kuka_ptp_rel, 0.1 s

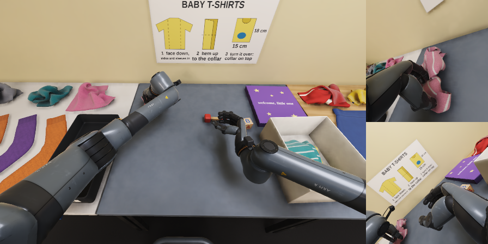R joints 11 69 -39 133 152 44 -7, 535 -136 131, 63 75 -17, 77 -64 1, 30, tips 17 23 123, 26 70 125, 6 70 125, -15 70 121. L joints 55 15 -46 51 12 -79 83, 741 143 23, 0 0 -100, -75 -66 0, 50, tips 17 -13 124, 27 -80 125, 6 -80 125, -16 -80 121. Torso joints 606. Base. Head 0 49. Camera 128 0 578, 66 0 -75, 0 -100 0

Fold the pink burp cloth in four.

R: GRIP(30.1)
L: PTP_REL {A1 -0.02, A2 -0.06, A3 -0.04, A4 -0.17, A5 -0.02, A6 0.15, A7 0.04}
L: GRIP(49.9)
